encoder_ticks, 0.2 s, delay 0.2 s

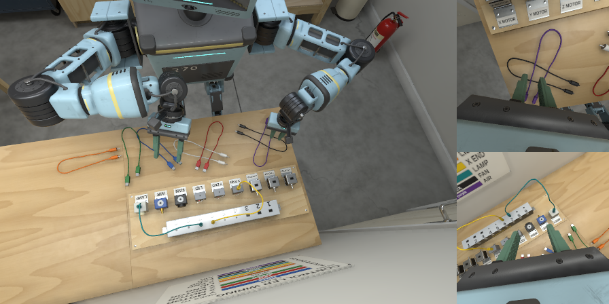R joints 132 32 -91 128 73 -105 111, 454 -145 1141, 62 -24 -75, -34 -94 1, 56. L joints 107 65 -91 132 83 -84 43, 377 266 957, 7 -3 -100, -41 -91 0, 23. Torso joints 453. Base. Camera 706 -73 1847, -31 14 -94, 19 98 9
3555,2417,1016,3507,2876,854,3306,56,3270,2792,1009,3551,2988,1087,2533,23,453,0,0,2048

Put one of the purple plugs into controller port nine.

3563,2406,1008,3502,2883,853,3329,56,3241,2778,986,3535,2981,1085,2524,23,453,0,0,2048
